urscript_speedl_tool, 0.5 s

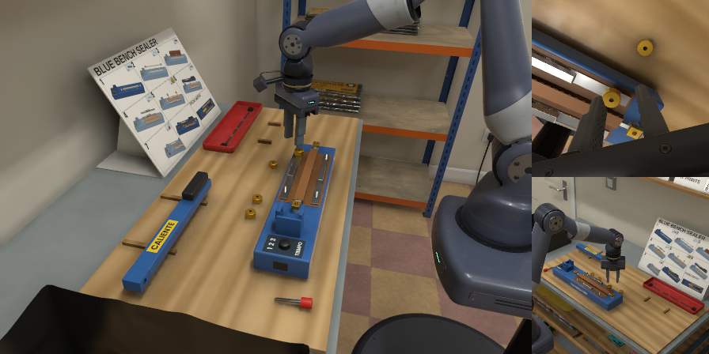R 75 434 853, 1 100 0, -51 0 86, 34. Base. Camera 1408, 1 54 84, 100 -2 0

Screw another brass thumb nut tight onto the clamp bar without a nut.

speedl(in_tool([0.028, 0.054, 0.013, 0.00, 0.00, -2.00]), a=5)
rq_move(177)
set_base([0.000, 0.000, 0.000])
